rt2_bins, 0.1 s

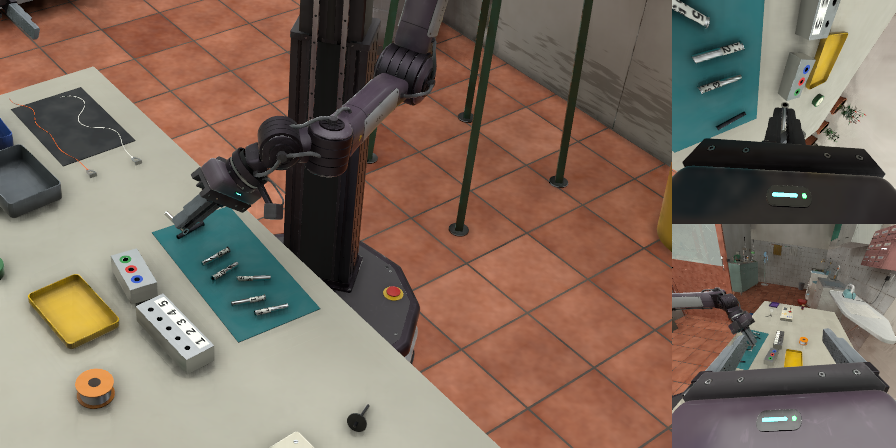R 490 -400 343, 52 84 -17, 85 -49 20, 110. L 535 -93 90, 29 -66 -69, 63 -41 66, 7. Camera 1813 402 1214, -76 -15 -63, -24 97 6

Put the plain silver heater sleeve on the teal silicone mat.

0 128 128 128 128 128 128 0 125 129 126 128 139 136 244
